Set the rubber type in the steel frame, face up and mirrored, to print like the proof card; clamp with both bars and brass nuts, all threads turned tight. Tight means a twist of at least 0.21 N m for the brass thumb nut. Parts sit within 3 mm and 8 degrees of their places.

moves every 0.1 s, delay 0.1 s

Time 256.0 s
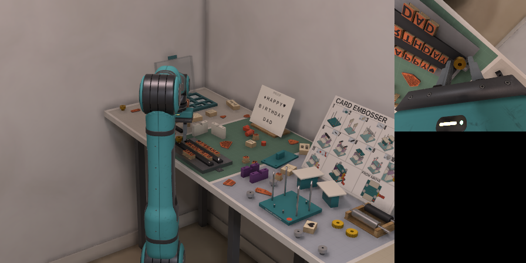C524 R483758819500600500400500501036

R501499499500430500500
R500499499500430500500
R500499499500430500500
R500499499500431501500
R500499499500431500500
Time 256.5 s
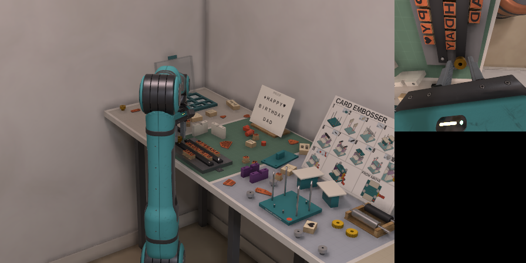C524 R483758819501600500444501417036

R500499499499431500500
R500498499500430500500
R500498499499430500500
R500498499500430500500
R500499499500430500500
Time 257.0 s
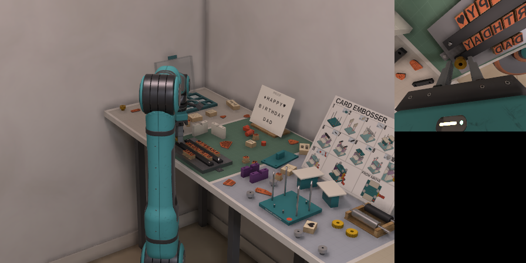C524 R483758819500600500537500407036

R500499499500430500500
R500499499500442500500
R500499499500463500500
hold
hold
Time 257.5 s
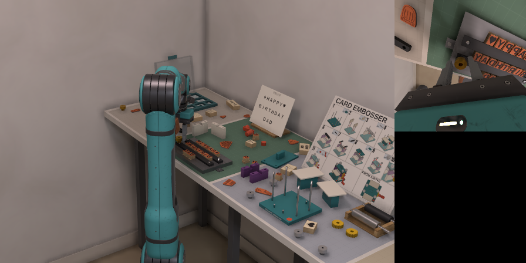C524 R483758819500600500595500468036

R500499499500498500464
hold
R500499499500500500500
hold
hold
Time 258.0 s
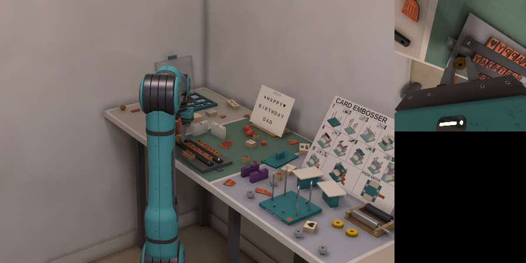C524 R483758819500600500596500473026

hold
R500499499500522500500
R500499499500544500500
R500499499500561500500
R500499499500567500500
R499499499500569500500
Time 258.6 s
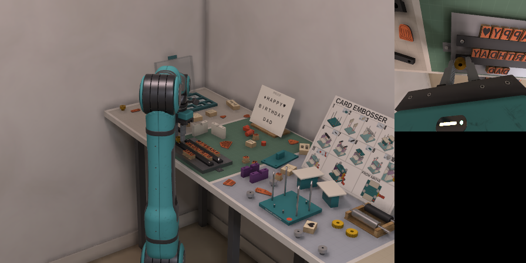C524 R483758819500600500574500433026

R499499499500570500500
R499499499500570500500
R499499499500570500500
R499499499500570500500
R499499499500570500500
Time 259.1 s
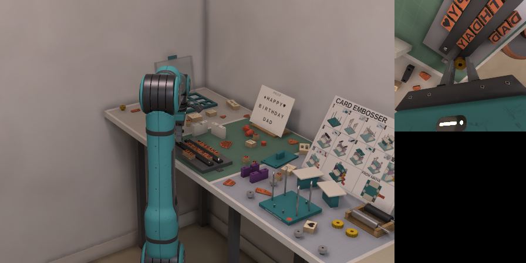C524 R483758819500600500486500401026

R499499499500570500500
R499499500500569500500
R499499500500569500500
R499499500501570500500
R499499500501570500500
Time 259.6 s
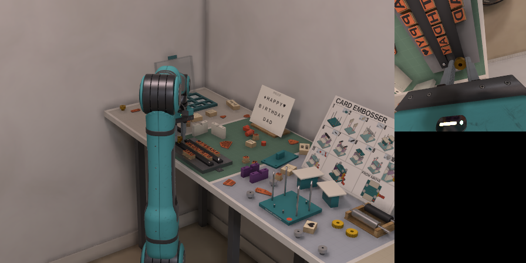C524 R483758819500600499410500456026

R500499500501570500500
R500499500501570500500
R500499500501570500500
R500499500500570499500
R500499500500570499500
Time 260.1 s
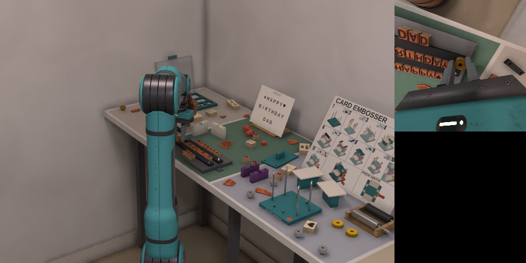C524 R483758819500600500413500550026

R500499500500570499500
R500499500500570499500
R500499500500569499500
R500499500500569499500
R500499499500569499500
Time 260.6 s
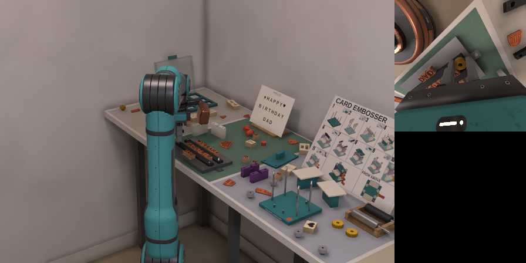C524 R483758819500600500493500600026

R501499499500570500500
R501499499500570500500
R500499499500570500500
R500499499500570500500
R500499499500566500511
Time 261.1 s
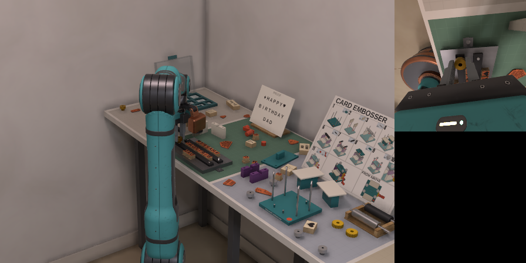C524 R483758819500600500579500562026

R500499499500548500500
R500499499500527500500
hold
R500499499500500500500
R500499499500479500500
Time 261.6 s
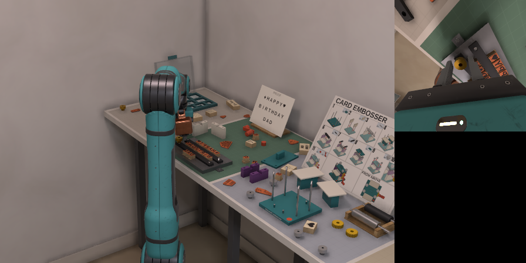C524 R483758819500600500599500514037

R500498499500457500500
R500498499500441500500
R500498499500434500500
R500499499500431500500
R500499499500430500500
